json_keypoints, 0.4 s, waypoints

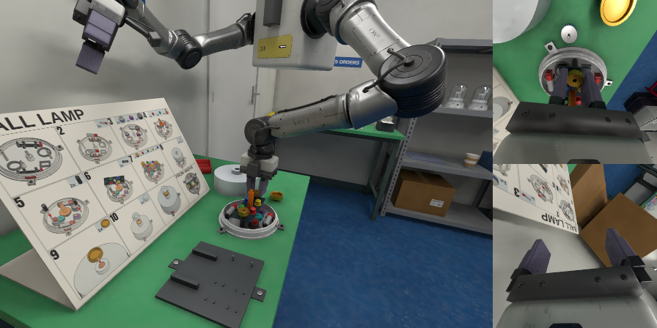R 661 186 403, 35 55 -76, -24 83 50, 94. L 304 286 72, 0 0 -100, -56 83 0, 25. Base. Camera 655 778 380, -50 -79 -36, -86 51 7
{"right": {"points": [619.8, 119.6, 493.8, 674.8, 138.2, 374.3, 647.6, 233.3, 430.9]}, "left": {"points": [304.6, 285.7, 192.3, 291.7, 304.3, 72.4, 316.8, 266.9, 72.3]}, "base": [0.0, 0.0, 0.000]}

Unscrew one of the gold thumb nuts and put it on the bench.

{"right": {"points": [619.9, 119.2, 493.8, 675.0, 137.7, 374.3, 647.8, 232.9, 430.8]}, "left": {"points": [305.1, 284.6, 192.4, 297.9, 291.7, 72.4, 311.6, 277.2, 72.4]}}
